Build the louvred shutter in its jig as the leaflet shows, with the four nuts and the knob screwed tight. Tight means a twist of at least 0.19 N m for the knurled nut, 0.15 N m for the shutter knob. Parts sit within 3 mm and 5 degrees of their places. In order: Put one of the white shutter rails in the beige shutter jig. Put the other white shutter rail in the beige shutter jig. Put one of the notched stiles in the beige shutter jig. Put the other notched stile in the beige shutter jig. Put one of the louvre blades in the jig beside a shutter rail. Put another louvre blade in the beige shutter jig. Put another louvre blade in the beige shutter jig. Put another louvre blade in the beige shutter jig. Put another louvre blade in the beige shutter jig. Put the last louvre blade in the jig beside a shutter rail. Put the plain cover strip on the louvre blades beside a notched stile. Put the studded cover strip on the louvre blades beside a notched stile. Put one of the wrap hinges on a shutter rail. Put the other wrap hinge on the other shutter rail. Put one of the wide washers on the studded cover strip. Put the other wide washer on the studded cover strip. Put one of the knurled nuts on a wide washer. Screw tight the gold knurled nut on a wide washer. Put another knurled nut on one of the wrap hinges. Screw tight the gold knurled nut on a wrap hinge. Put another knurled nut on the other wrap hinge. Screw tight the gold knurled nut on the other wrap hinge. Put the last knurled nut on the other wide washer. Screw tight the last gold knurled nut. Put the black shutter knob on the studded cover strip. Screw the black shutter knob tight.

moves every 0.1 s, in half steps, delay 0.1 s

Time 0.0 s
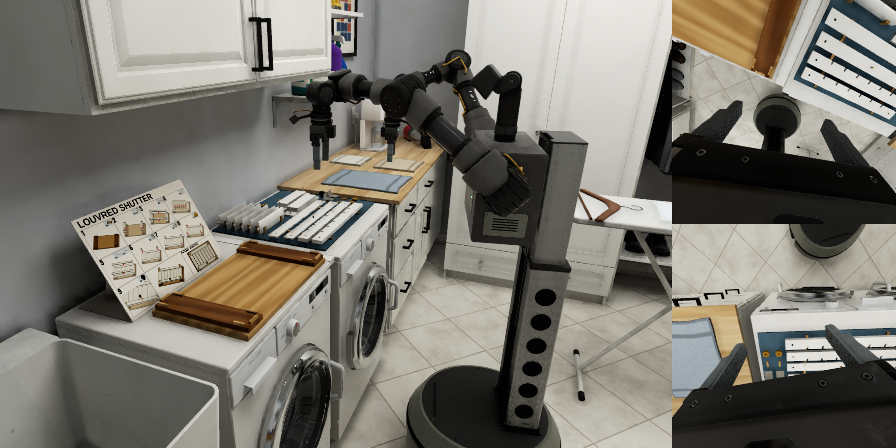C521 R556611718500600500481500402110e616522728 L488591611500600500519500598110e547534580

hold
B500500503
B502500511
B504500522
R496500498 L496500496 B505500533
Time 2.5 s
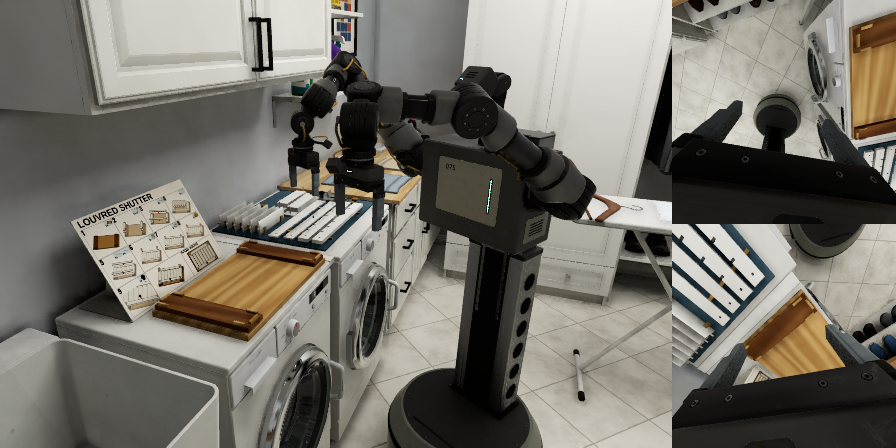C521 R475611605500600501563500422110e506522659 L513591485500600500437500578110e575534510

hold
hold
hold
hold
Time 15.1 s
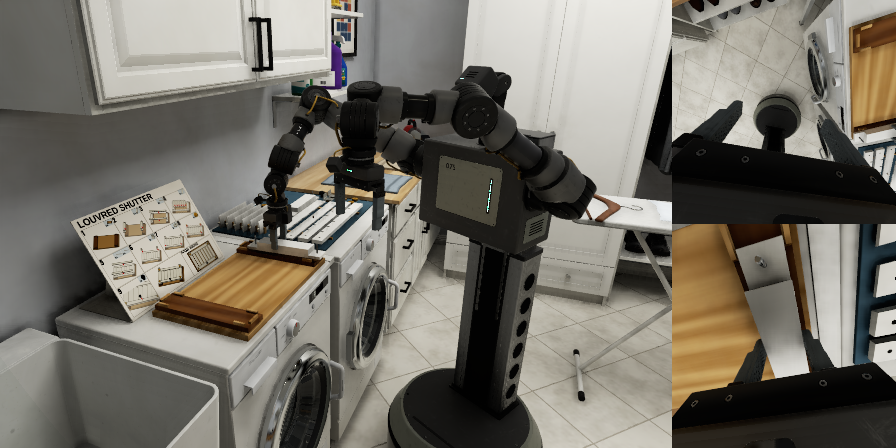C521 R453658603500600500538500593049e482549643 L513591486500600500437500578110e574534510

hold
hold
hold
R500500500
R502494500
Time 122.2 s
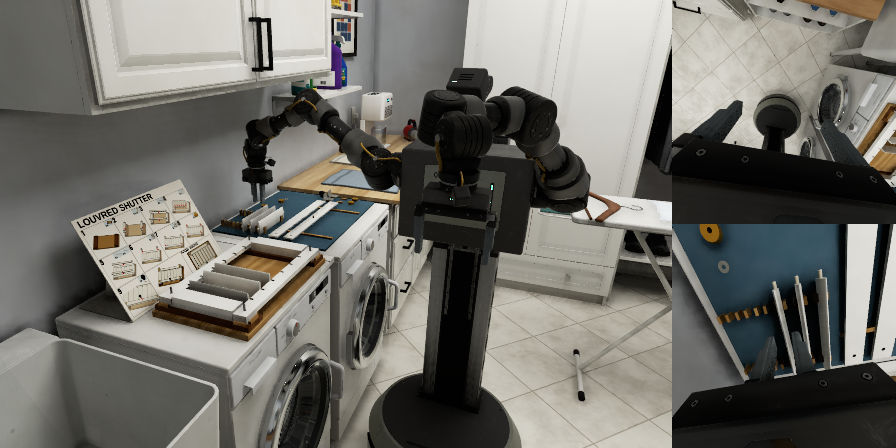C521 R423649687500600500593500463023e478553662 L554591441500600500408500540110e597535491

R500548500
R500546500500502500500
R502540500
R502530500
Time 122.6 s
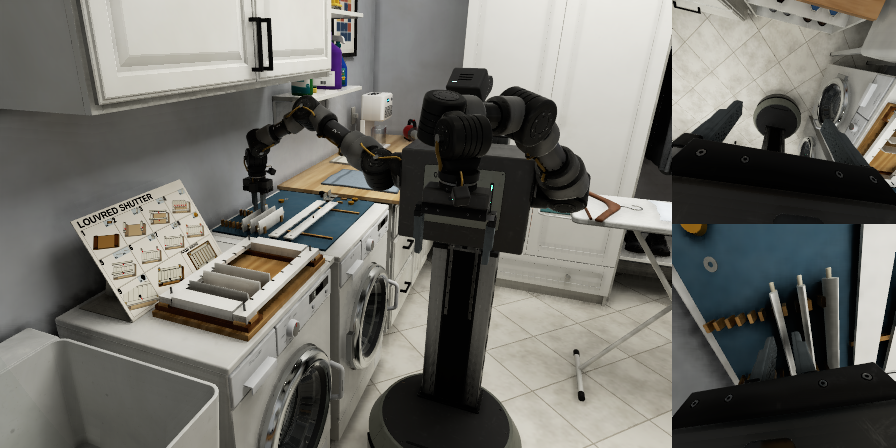C521 R423659687500600500593500462023e477559664 L554591441500600500408500540110e597535491

R502520500
R502512500
R500504500
hold
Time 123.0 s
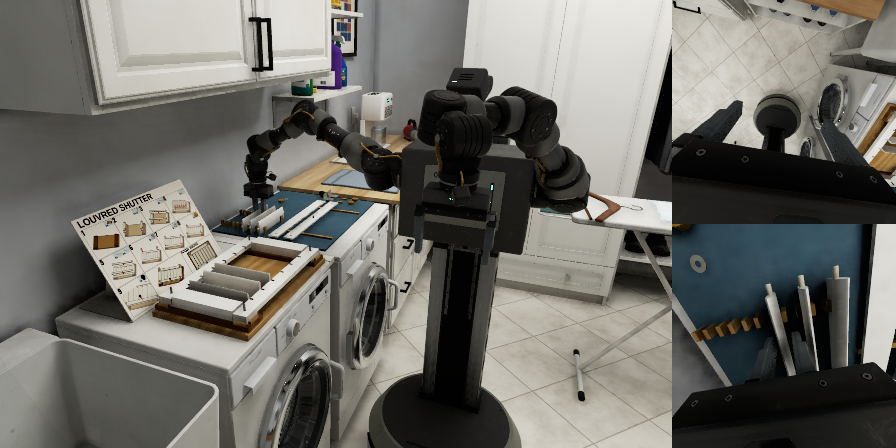C521 R423663687500600500592500462023e476562665 L554591441500600500408500540110e597535491

R500498500500500502477
hold
R500498500500500500500
hold
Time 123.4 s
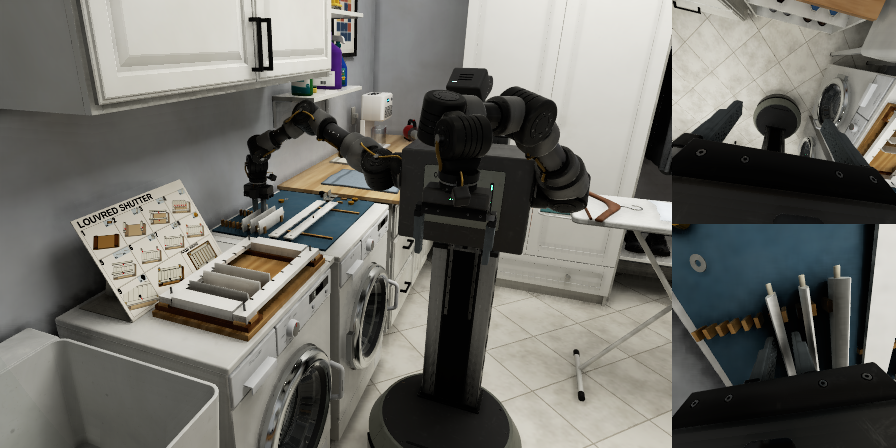C521 R423663687499600500592500462022e476562665 L554591441500600500408500540110e597535491

hold
hold
hold
hold
R502476500
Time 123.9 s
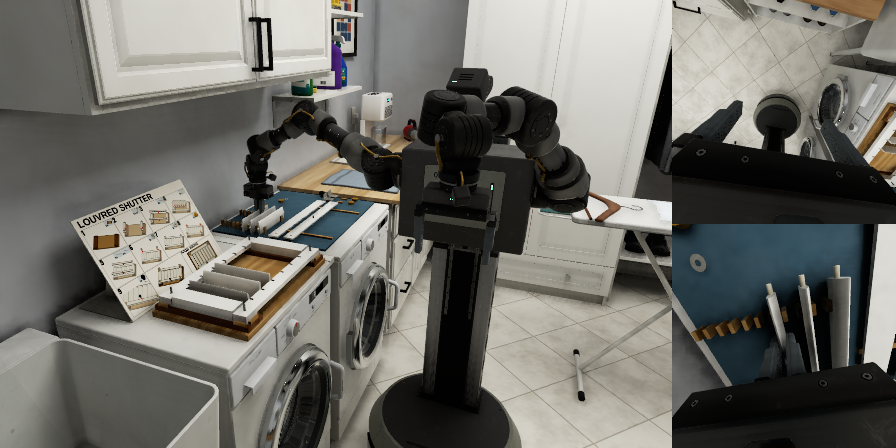C521 R423663687500600500593500462008e476562665 L554591441500600500408500540110e597535491

R502452498
R503426494
R502414480500496500500
R504420444500474500500
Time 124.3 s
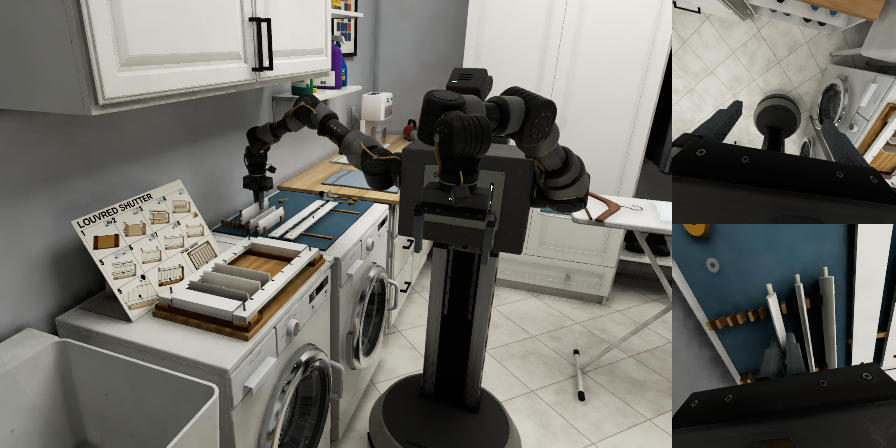C521 R423653686500600500593500462008e478556664 L554591441500600500408500540110e597535491

R507440404498454500500
R508466376498446500500
R507484366500450500500
R508496360500450500500
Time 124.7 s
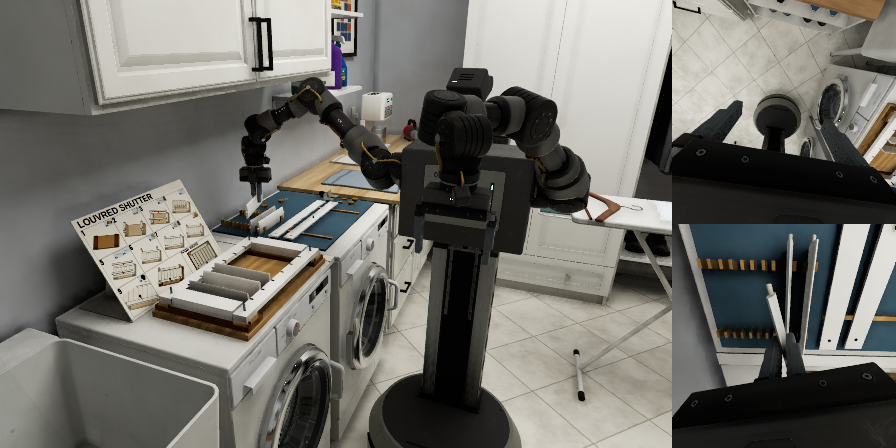C521 R424642667499600500600501491008e482543659 L554591441500600500408500540110e597535491

R508500362498450498500
R508502362498450498500
R508502362498450500500
R510500360498450500500
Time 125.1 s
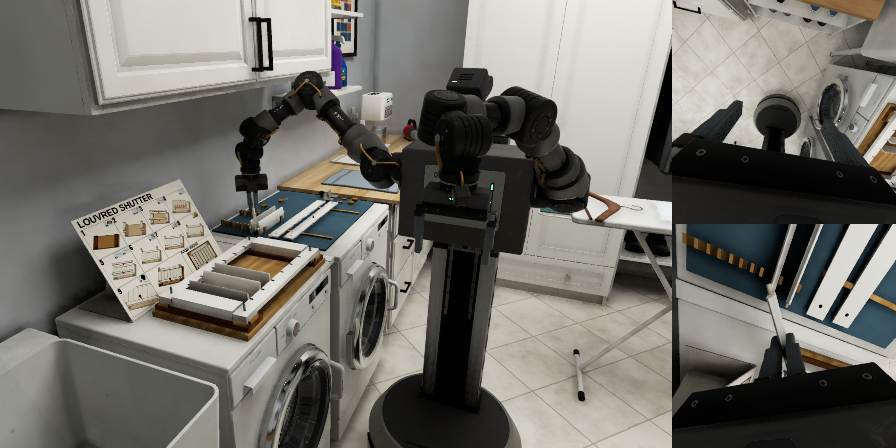C521 R426642639500600501597500526008e479538652 L554591441500600500408500540110e597535491

R510498360498450500500
R510500362500450500500
R508500362500450500500
R508500362498450500500
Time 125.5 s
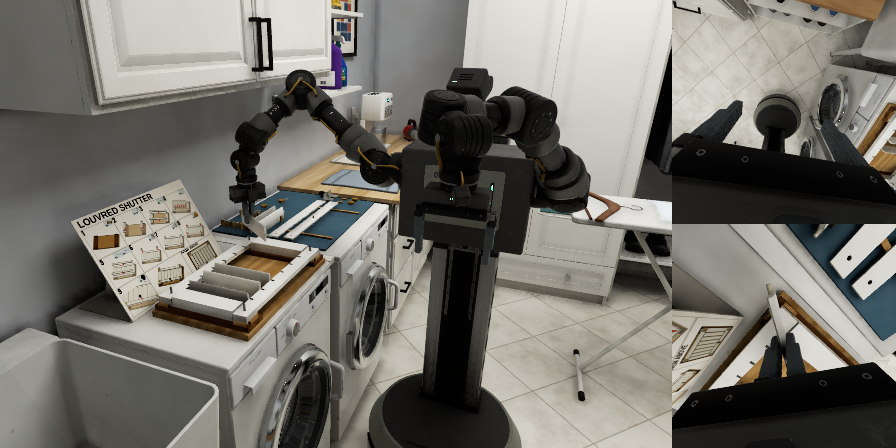C521 R427642611500600501581500558008e471536642 L554591441500600500408500540110e597535491

R508500364498450500500
R509504370498456500500e455508422
R508508378498462500500
R506514394498462500500
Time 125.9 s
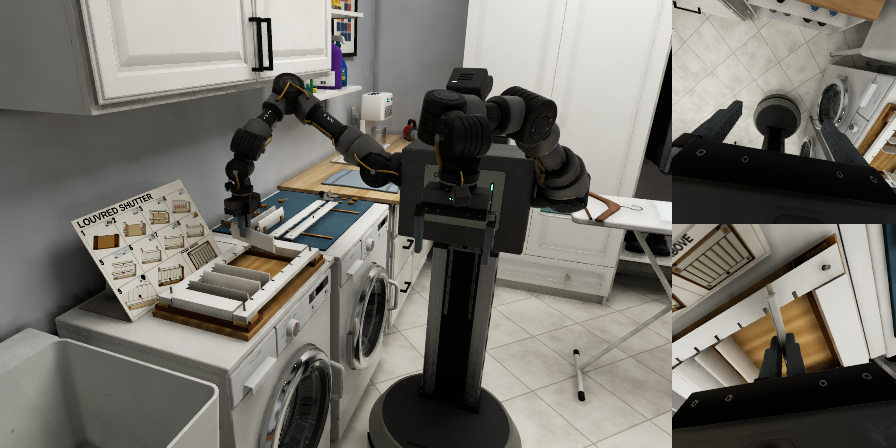C521 R429642583500600501558500582008e462538627 L554591441500600500408500540110e597535491

R506522414498464500500
R502528444498474500500
R502530468498486500500
R501520488
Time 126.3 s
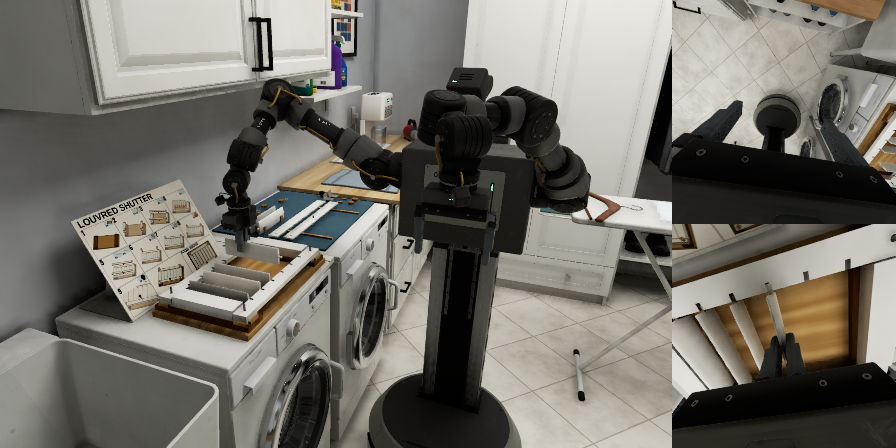C521 R429647568500600500539500592008e455541614 L554591440500600500408500540110e597534491

hold
R500498500
hold
hold
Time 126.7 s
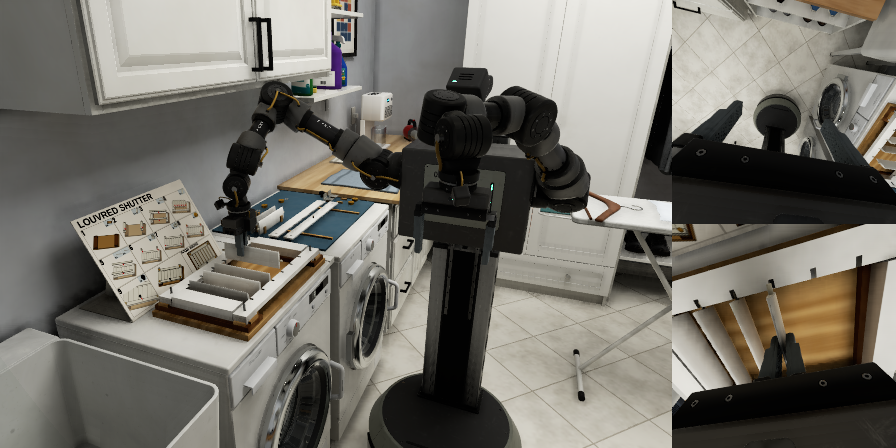C521 R430649567500600500538500593008e453543612 L554591441500600500408500540110e597534491

hold
R500508500
R502516500500498500500
R502526500
R500528500
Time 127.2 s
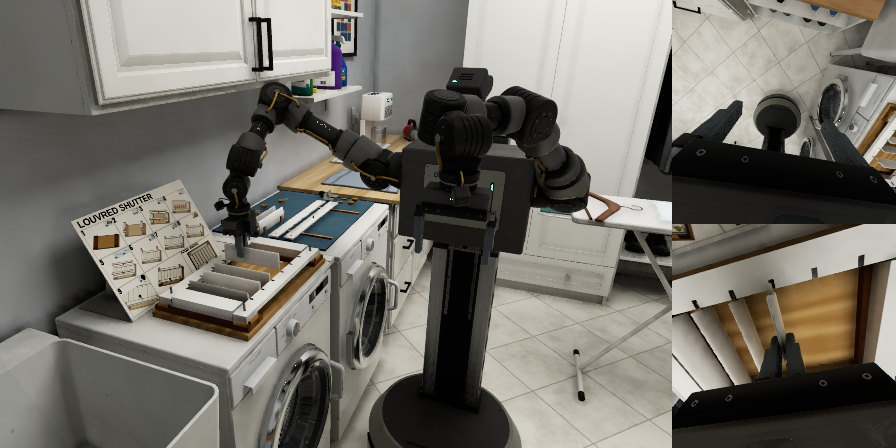C521 R430651567500600500537500593008e453544612 L554591441500600500408500540110e597534491

R500530500
R500528500
R500524500
R502518502
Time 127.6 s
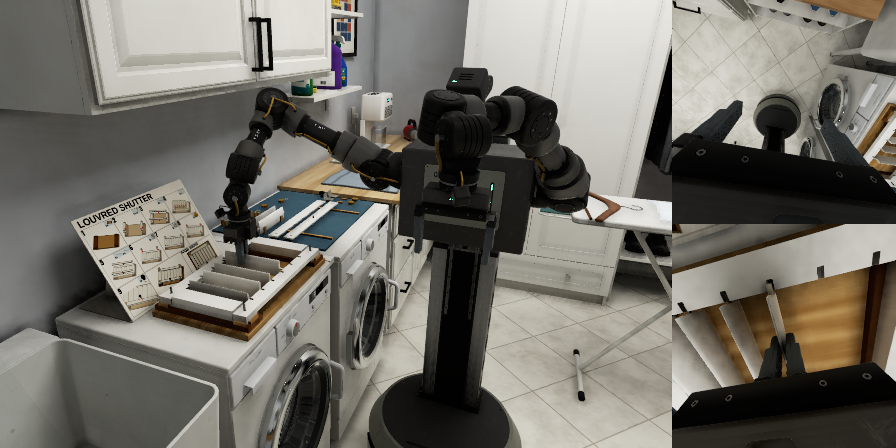C521 R429657567500600500537500593008e450548611 L554591441500600500408500540110e597534491

R500512500
R500510500
hold
hold
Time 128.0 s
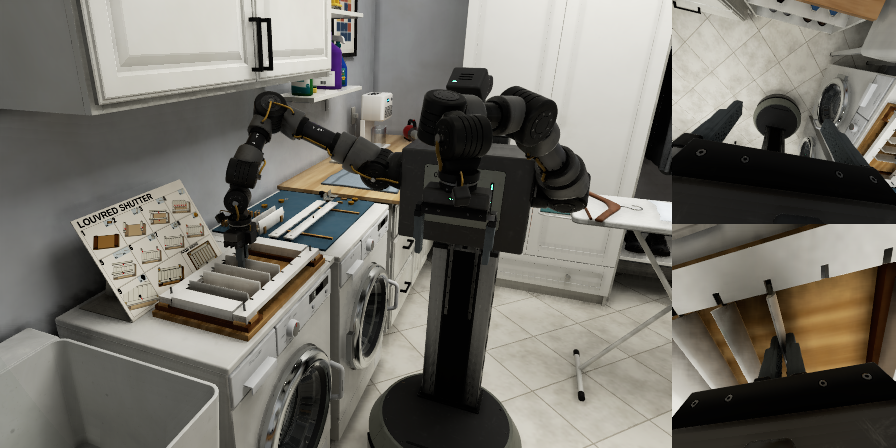C521 R429660567500600500537500593008e449550611 L554591441500600500408500540110e597534491

hold
R502502500500500500515
R502502500500500500512
hold
R500500500
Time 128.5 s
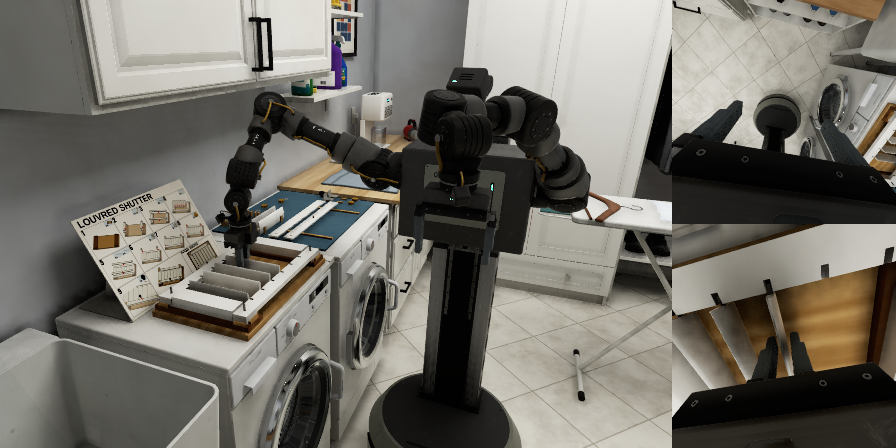C521 R430660567500600500537500593020e449550611 L554591441500600500408500540110e597535491

R500480500
R500446500
R501432512500506500500
R502448532500518500500
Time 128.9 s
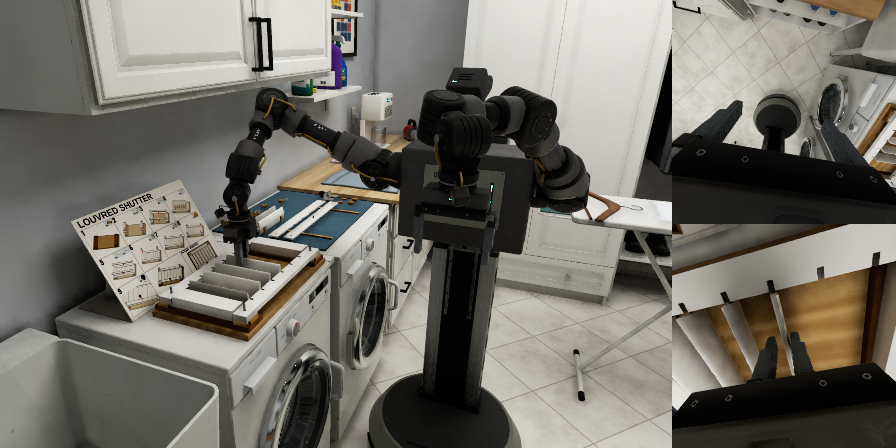C521 R429654567500600500537500593020e451547612 L553591440500600500408500540110e597534491

R501470559500528500500e527476547
R499486582502532500500
R496492602502536500500
R499496617500538500500
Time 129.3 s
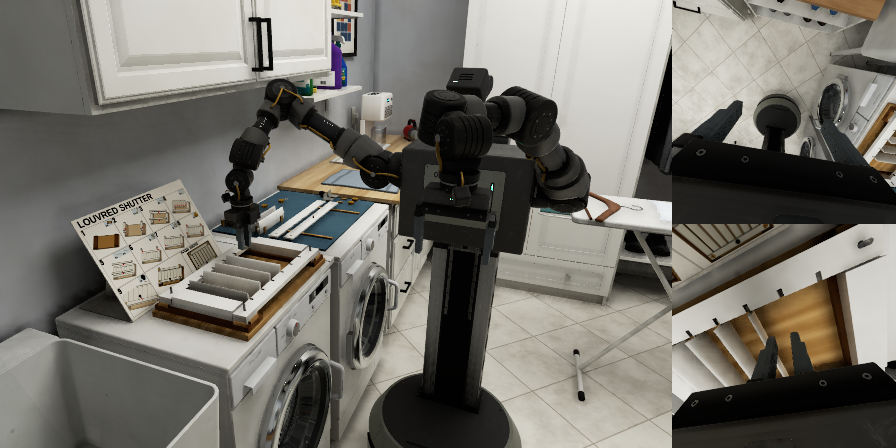C521 R429648580500600500555500584020e457542621 L554591441500600500408500540110e597535491

R500498625500542500503
R499500629500546500500
R499500629502548500500
R498500627502550500500
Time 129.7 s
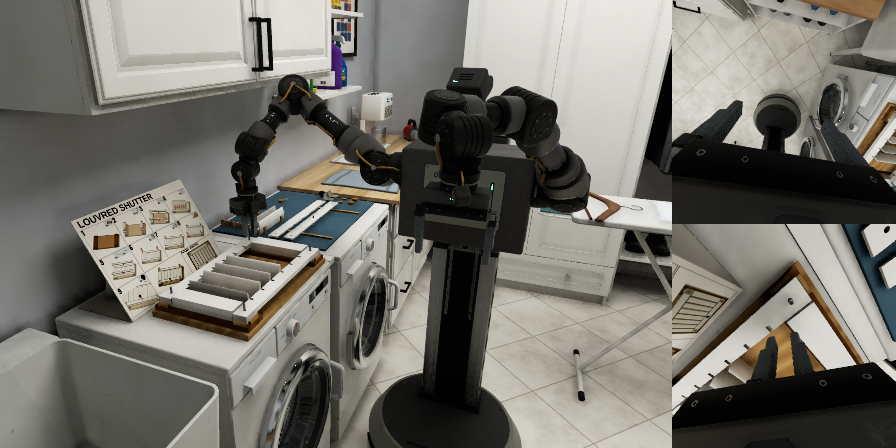C521 R429648605500600499578501563023e465540637 L554591441500600500408500540110e597535491

R497500629502550500500
R499498631500550500500
R499498631500550500500
R500500627500550500500
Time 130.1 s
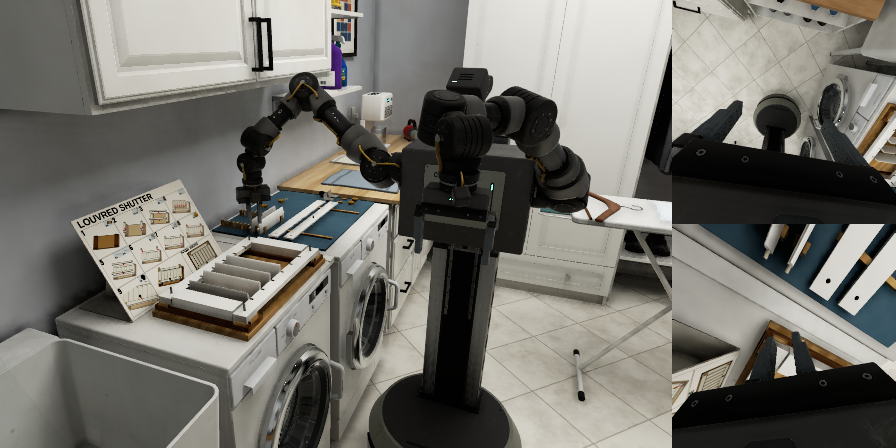C521 R429648632500600499595501532023e475538649 L554591440500600500408500540110e597535491

R498500627502550500500
R500500627502550500500
R502498623502548500500
R505498617500544500500
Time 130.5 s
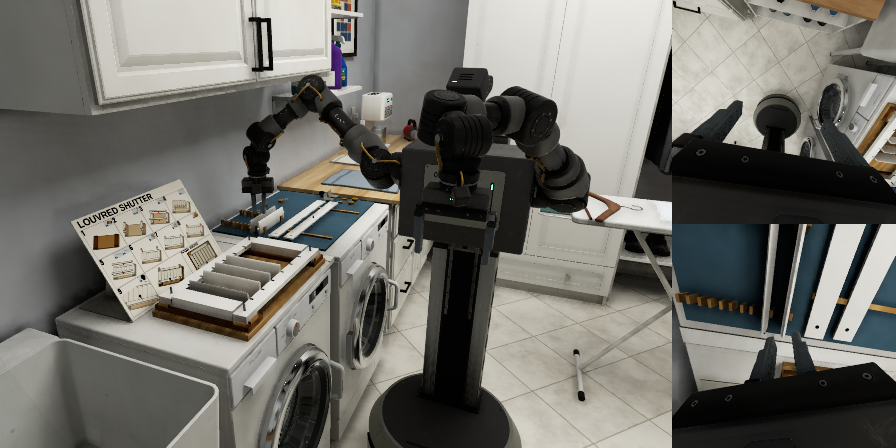C521 R429648658500600500600500497023e481541657 L554591440500600500408500540110e597535491

R506500603500540500500
R508500587502534500500
R508500567502526500500
R508498553502520500500
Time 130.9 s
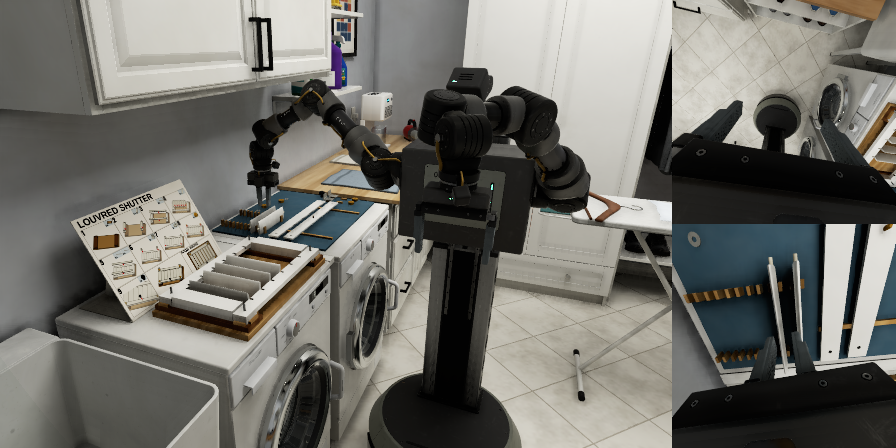C521 R430648678500600500596500470023e485545662 L554591441500600500408500540110e597535491

R506500533500514500500
R502500514
hold
R500498500
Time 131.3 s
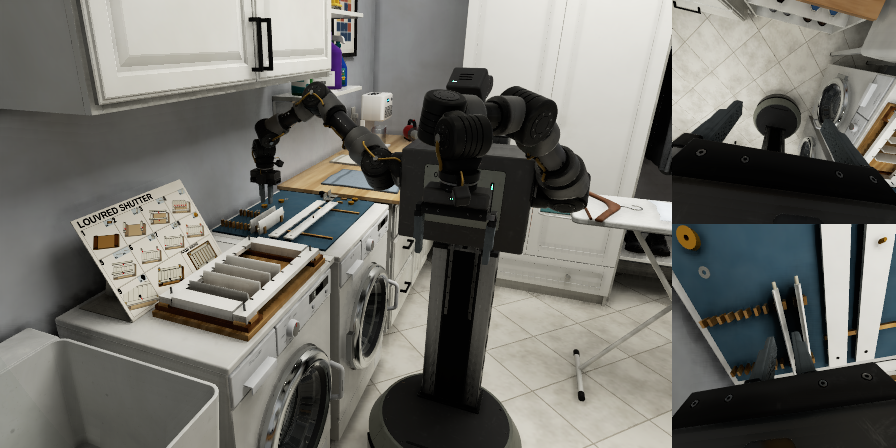C521 R431648684500600499593500463023e486547664 L554591441500600500408500540110e597535491

hold
R500502500
R500516500
R500532500
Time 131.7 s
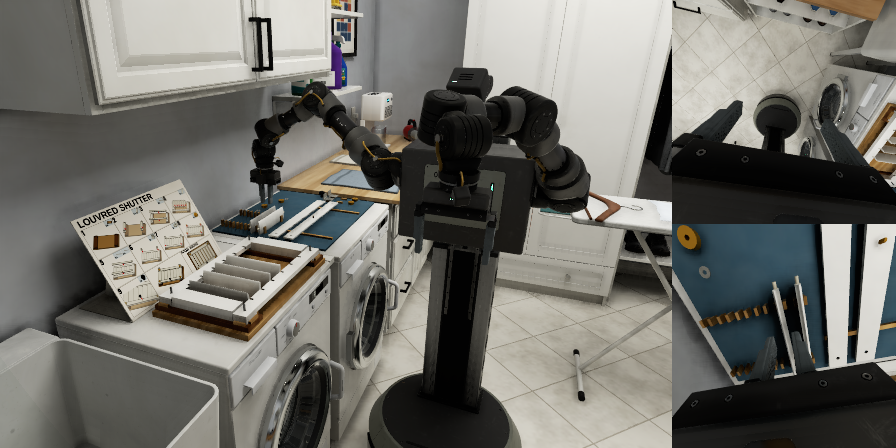C521 R431648684500600500593500463023e486547664 L554591441500600500408500540110e597535491

R500544500
R500548500
R500546500
R502540500
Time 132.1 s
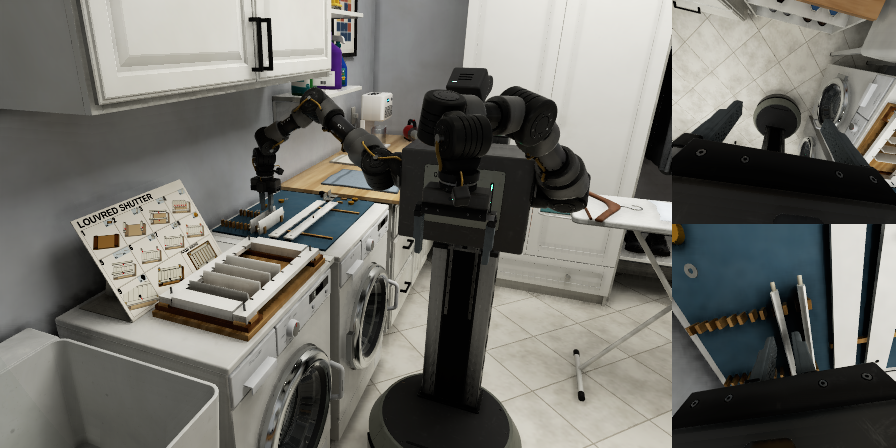C521 R431657684500600500593500463023e484552666 L554591441500600500408500540110e597535491

R502530500502502500500
R502520500
R500512498
hold
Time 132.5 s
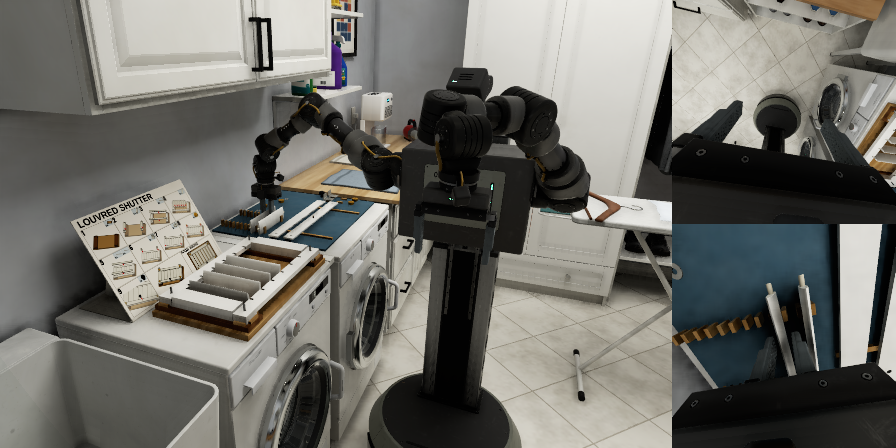C521 R431663684500600500593500462023e482556667 L554591441500600500408500540110e597535491

hold
R502498500500500500477
hold
hold
hold
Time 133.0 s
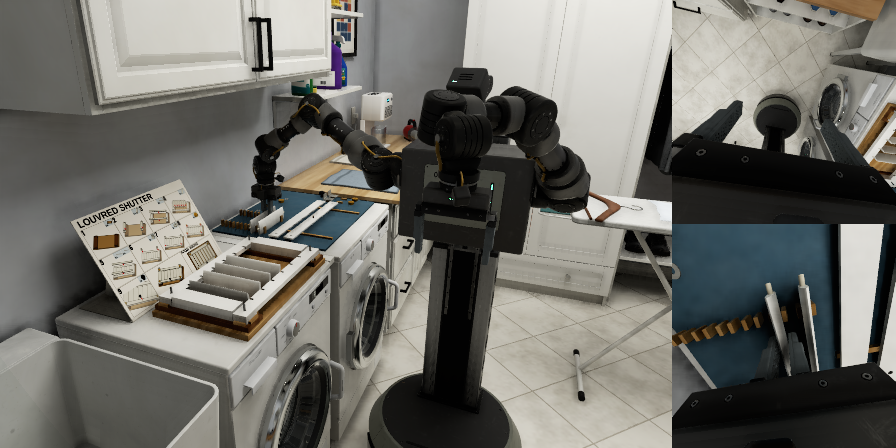C521 R431663684500600500593500462009e482556667 L554591441500600500408500540110e597535491

hold
hold
R500476500
R500450500
R501426494
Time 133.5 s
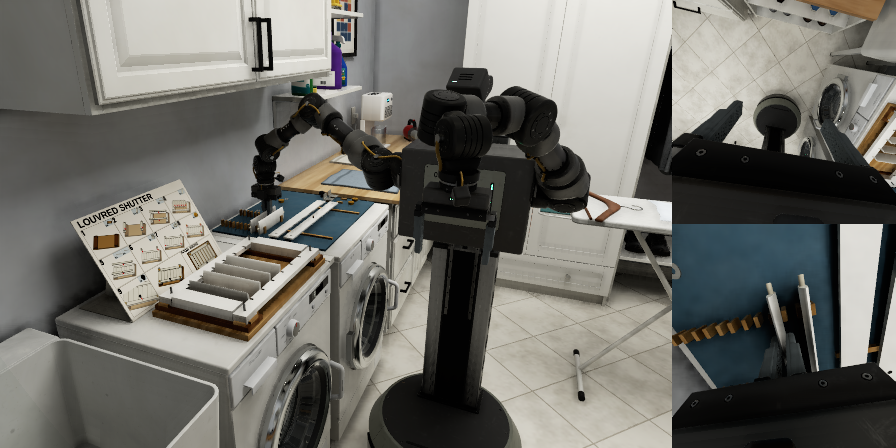C521 R431662684500600500593500462008e482556667 L554591441500600500408500540110e597535491

R500416482498496500500
R494422447498472500500
R488440410500448498500
R490466378500440498500
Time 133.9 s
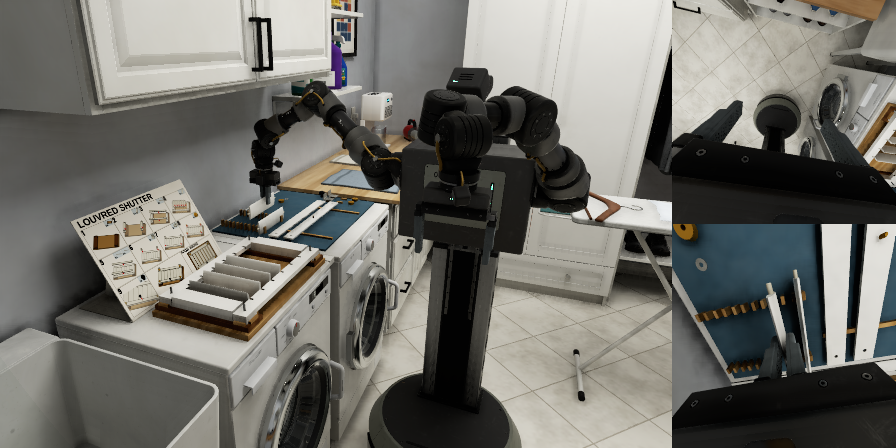C521 R431646680499600500595501469008e486544663 L554591441500600500408500540110e597535491

R495484365500444500500
R504496364498446500500
R509498366498444500500e481474458
R511500366498442500500
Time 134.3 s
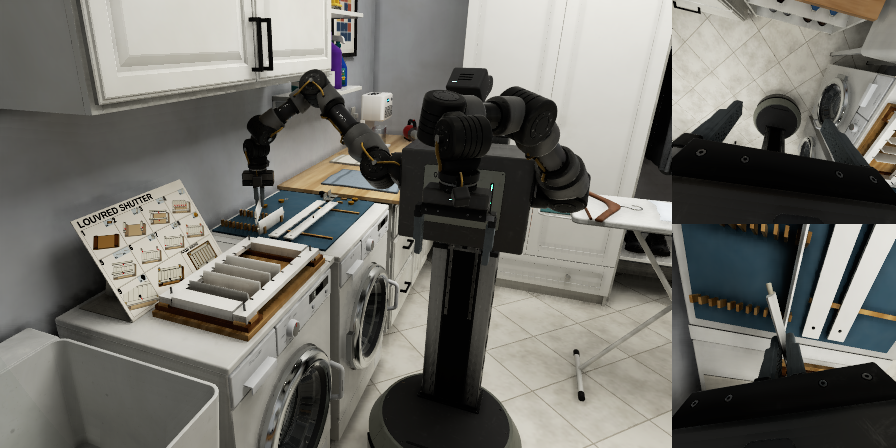C521 R429642653500600501600500509008e483536654 L554591440500600500408500540110e597535491

R512500364498442500500
R510500362498442500500
R512500362500442500500
R512500364500444500500
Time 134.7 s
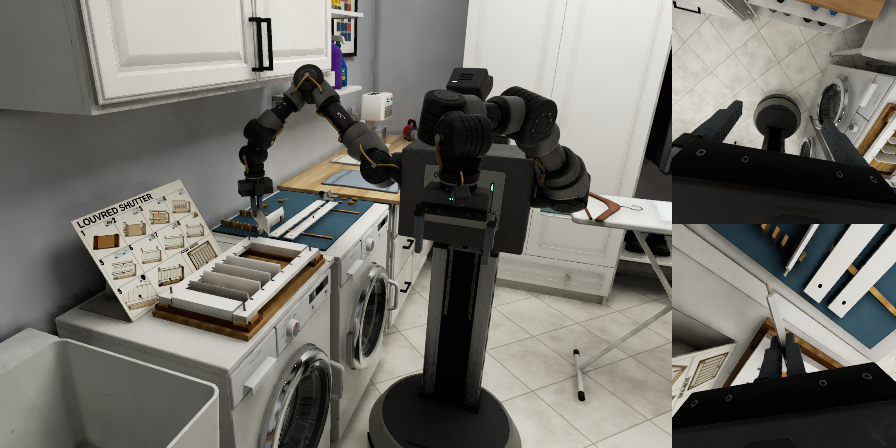C521 R431642626500600500588500548008e478532645 L554591441500600500408500540110e597535491

R514502365498446500500
R511504368498450500500
R510508378498454500500
R508516398498456500500e459512437
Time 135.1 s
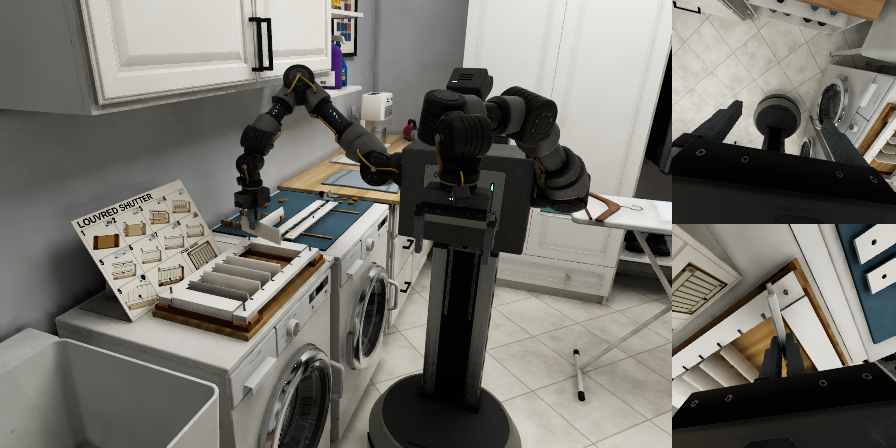C521 R434642598500600501563500578008e469532632 L554591441500600500408500540110e597535491

R507524420498460500500
R506528448500472500500
R503530470500486500500
R501520488498496500500
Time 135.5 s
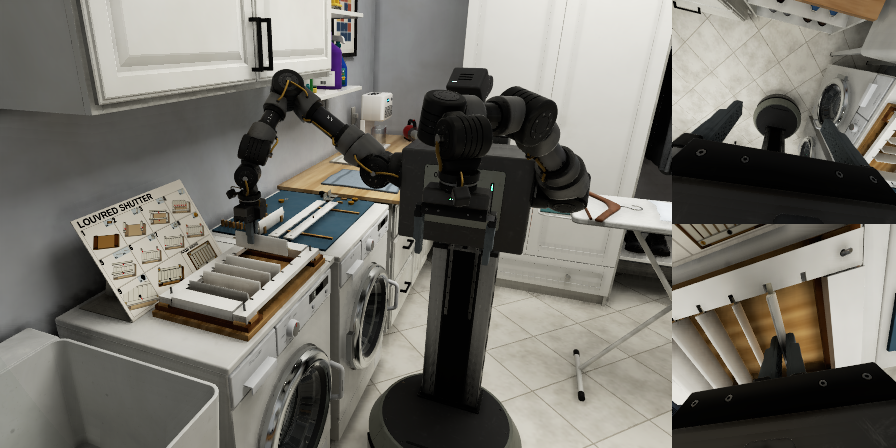C521 R435647581500600501539499592008e461535621 L554591440500600500408500540110e597535491

hold
hold
hold
hold
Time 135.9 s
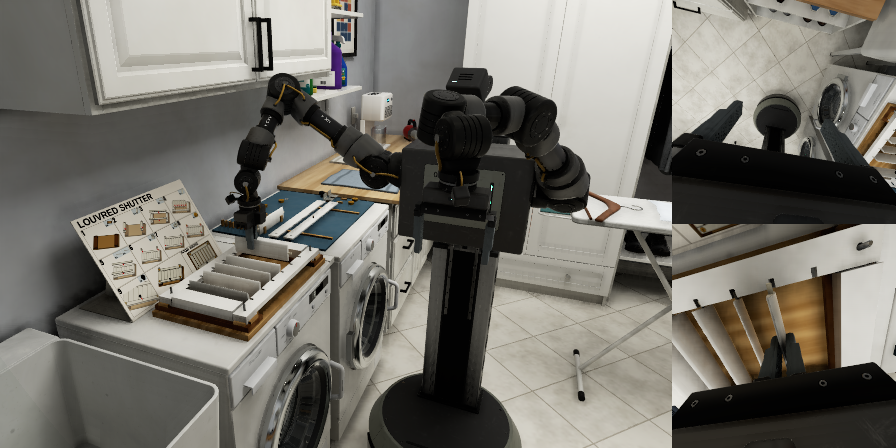C521 R435649580500600500538500593008e459537620 L554591441500600500408500540110e597535491

R500506502
R500516502500498500500
R500526502
R500530500
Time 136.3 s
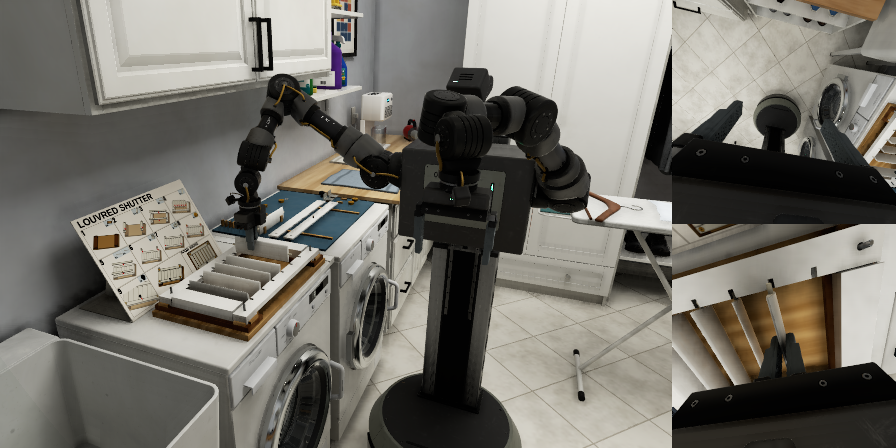C521 R435651580500600500537500593008e458538620 L554591440500600500408500540110e597535491

R500530500
R502528500
R502522500
R502518500
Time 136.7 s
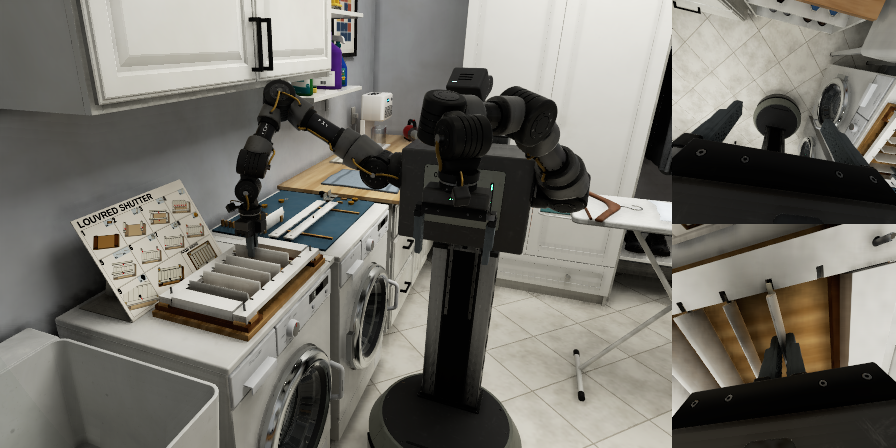C521 R435657580500600500537500593008e455543620 L554591440500600500408500540110e597535491

R502514500
R500510500
hold
hold
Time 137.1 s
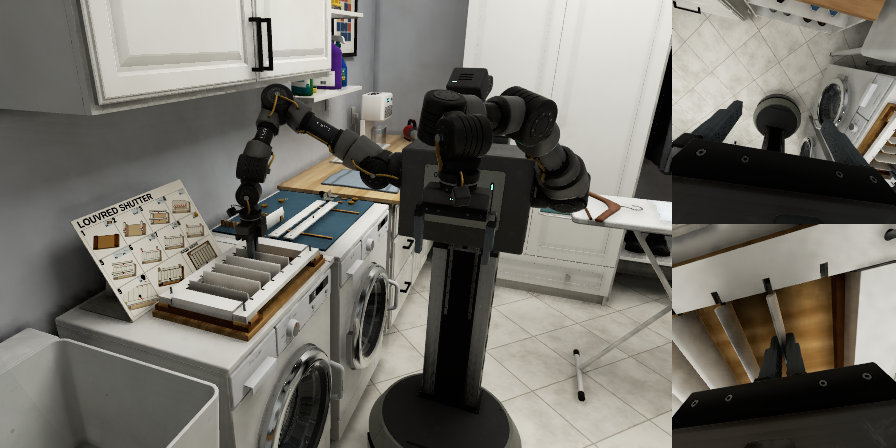C521 R435660580500600500537500593008e454545620 L554591441500600500408500540110e597535491

R500502502500500500514
R500502502500500500512
hold
hold
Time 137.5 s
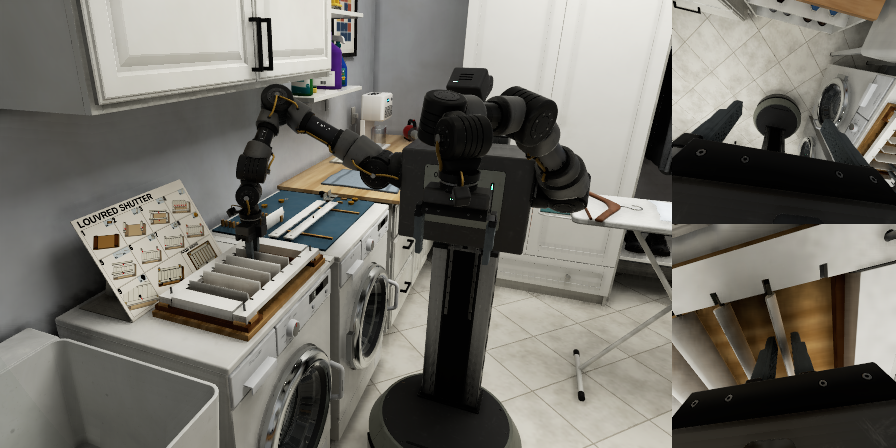C521 R435660580500600500537500593022e454545620 L554591441500600500408500540110e597535491

R502480498
R502446498
R501432510500506500500
R501448528500518500500
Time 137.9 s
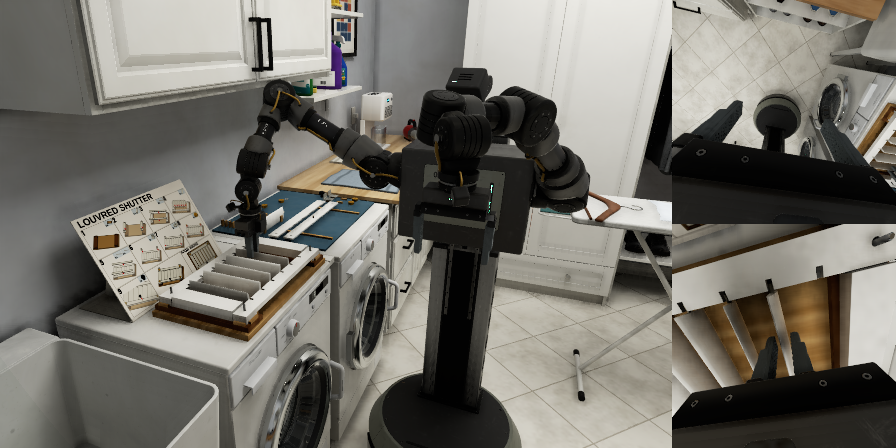C521 R435654580500600500537500593020e456542620 L553591441500600500408500540110e597535491

R498472552500530500500
R495486578500536500500
R495492600500540500500
R497496616500544498500e544484557
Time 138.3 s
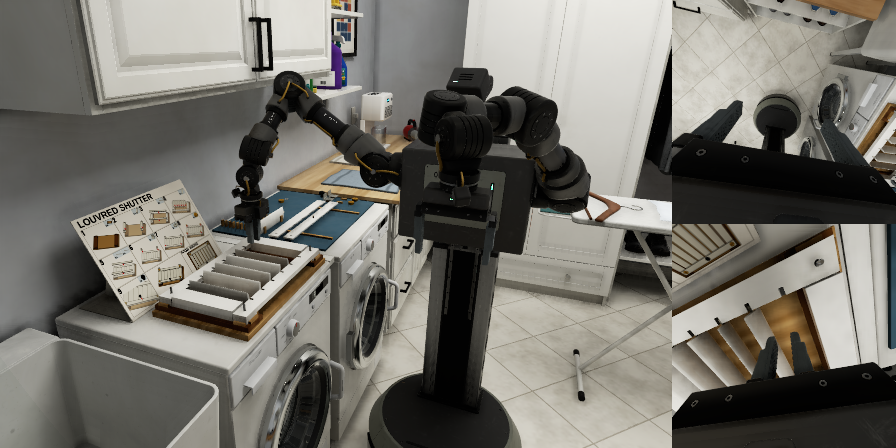C521 R434648592500600500556501583020e463536628 L554591440500600500408500540110e597535491

R496496622502548500503
R496498626502552500500
R496500626500556500500
R495500628500558500500
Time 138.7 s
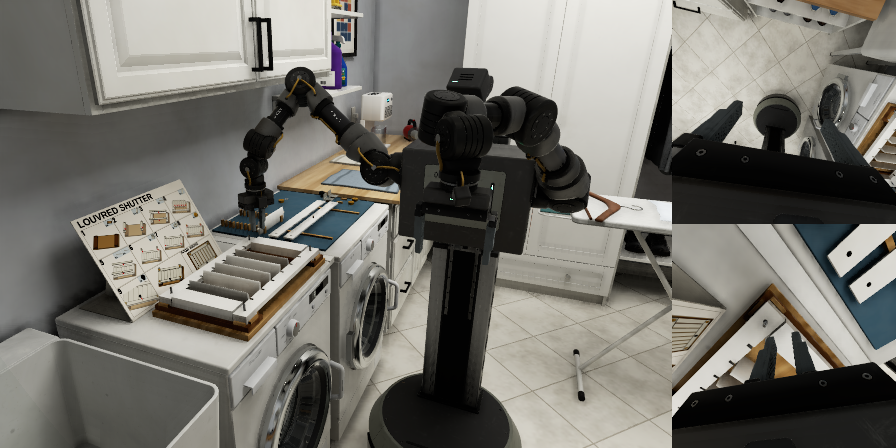C521 R434648617500600500581500559023e472534640 L554591440500600500408500540110e597535491

R496500626502556500500
R498498627502556500500
R500500623500556500500
R502500625500558500500
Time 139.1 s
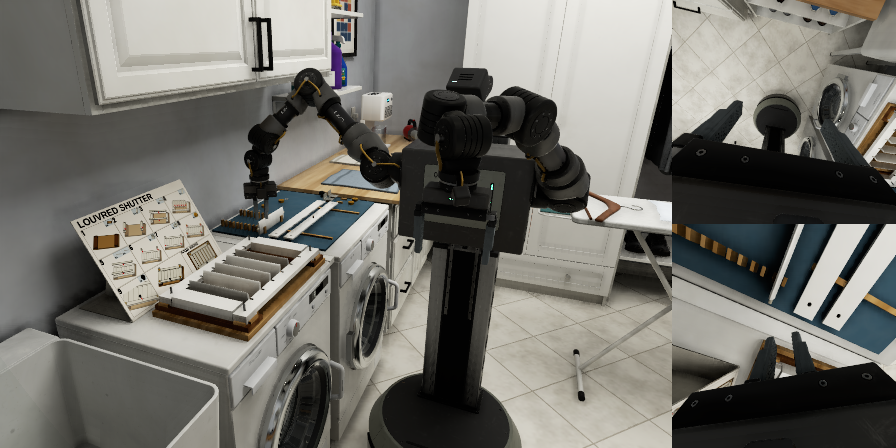C521 R433648643500600500598500521023e480535650 L554591441500600500408500540110e597535491

R508500622502554500500
R515500614502552500500
R519498599502546500500
R521498581500538500500
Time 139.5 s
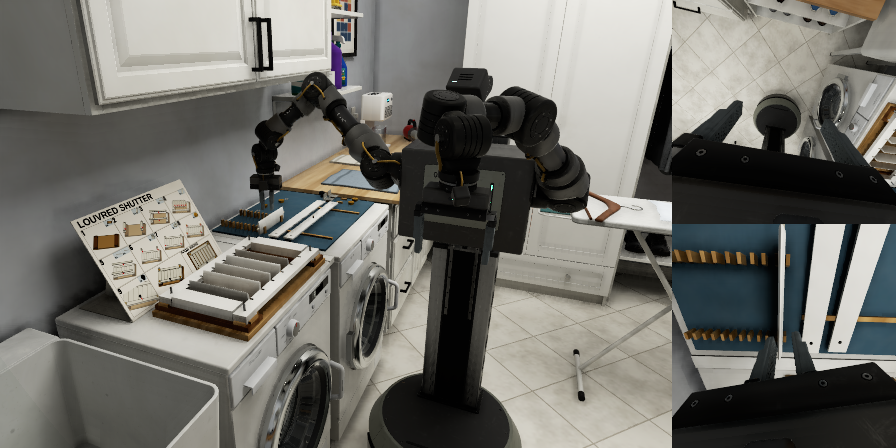C521 R435648667500600500599500483023e486538658 L554591441500600500408500540110e597535491

R521498565500530500500
R518500550500522500500
R512500534502514500500
hold
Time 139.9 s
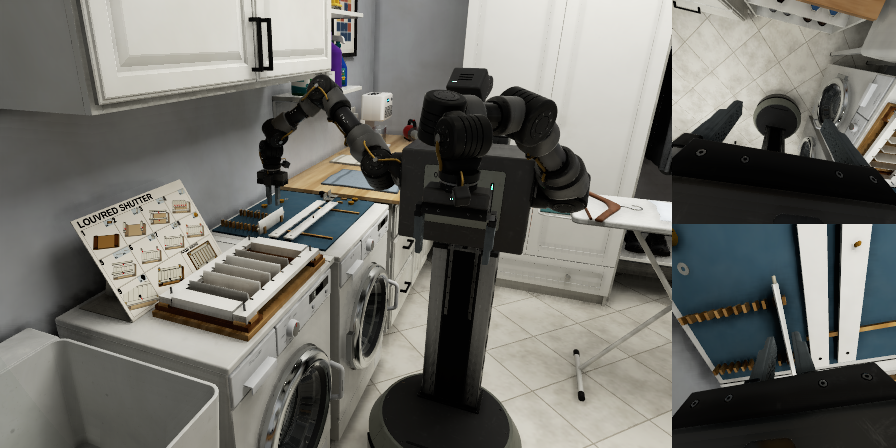C521 R439648680500600499593500464023e490541663 L554591441500600500408500540110e597535491

hold
hold
hold
R500516500
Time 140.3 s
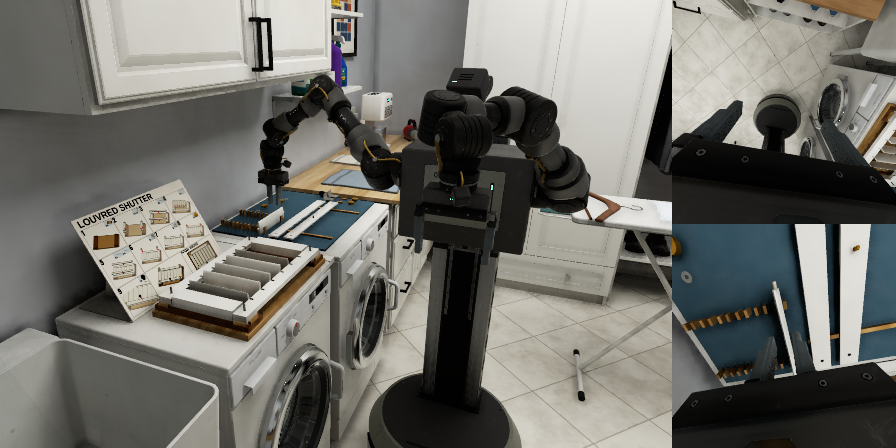C521 R439648681500600500593500463023e491541664 L554591440500600500408500540110e597535491

R500532500
R500546500500502500500
R500550500
R500546500
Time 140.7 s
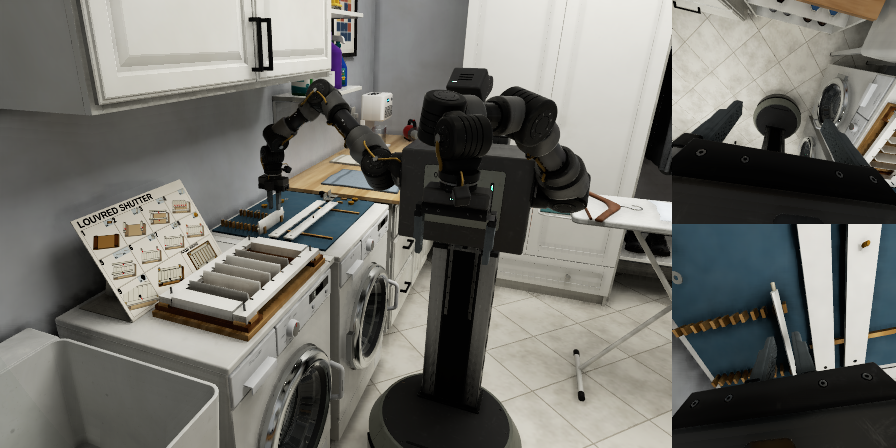C521 R439655681500600500593500462023e489545665 L554591441500600500408500540110e597535491

R500540498
R502530498
R502522500
hold
